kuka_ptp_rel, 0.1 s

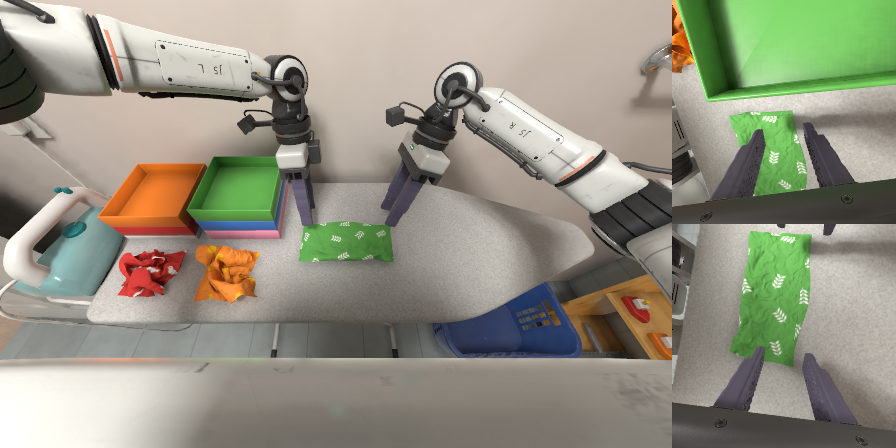R joints 68 32 -63 85 -88 100 142, 459 -123 936, -25 28 -93, 97 0 -26, 50. L joints 105 15 -119 76 -54 76 -40, 462 64 936, -25 -7 -96, 97 0 -26, 51. Torso joints 384. Base. Head 0 55. Camera 142 0 1342, 57 0 -82, 0 -100 0

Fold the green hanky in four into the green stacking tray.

R: PTP_REL {A1 0.06, A2 0.58, A3 0.20, A4 1.45, A5 -0.21, A6 -0.24, A7 0.74}
L: PTP_REL {A1 0.83, A2 0.45, A3 0.03, A4 1.31, A5 -0.36, A6 -0.39, A7 0.69}
